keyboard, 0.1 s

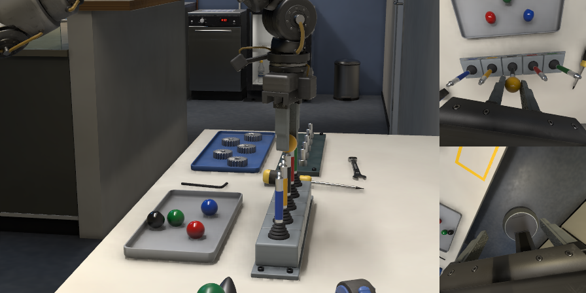R -401 184 951, 0 100 0, -82 0 -57, 110. L 112 290 1214, 0 100 1, 46 -1 89, 31. Camera 456, 0 24 97, 100 1 0

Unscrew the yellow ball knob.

L> q12 x31
